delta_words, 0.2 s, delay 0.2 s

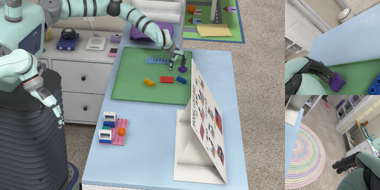R -274 932 1146, 0 100 0, 77 0 -64, 81, tips 13 -10 103, 18 89 104, 3 90 105. L 195 1150 1823, -1 100 -1, -78 -1 -63, 62, tips 12 -1 104, 18 -77 105, 4 -76 105. Base. Camera 1204, 2 59 81, 100 -3 0

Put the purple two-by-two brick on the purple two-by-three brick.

R right 0t500500500 L right 30 down 4 away 37 ccw 5 tipright 1 open 1t500501500i500501500m500500500 B500500500
